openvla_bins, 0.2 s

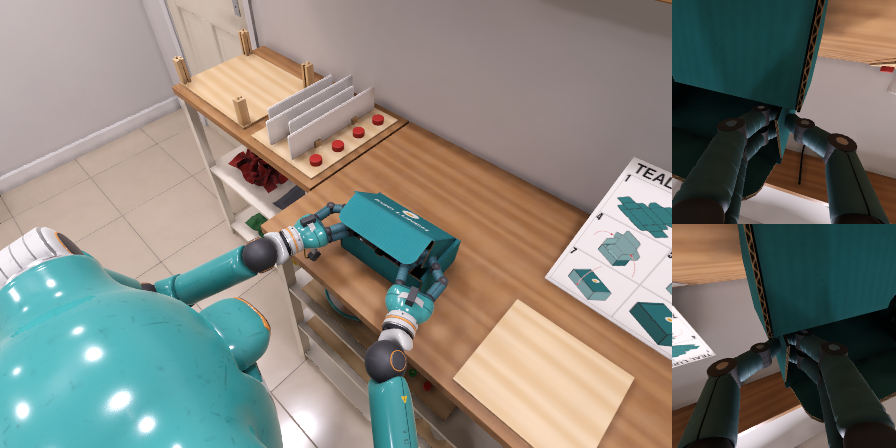R 186 73 817, 43 -69 58, -90 -36 24, 0, tips 0 -10 143, 12 3 146, -12 4 146. L 43 -28 908, 85 -40 34, -52 -57 64, 0, tips 0 8 144, 12 -6 147, -12 -7 146. Base. Camera 1646, -4 -65 -76

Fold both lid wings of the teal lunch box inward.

128 128 128 128 128 128 0 128 127 128 128 128 128 128 127 127 128 128 128 128 128 128 0 128 135 131 128 120 131 128 121 131 128 128 128
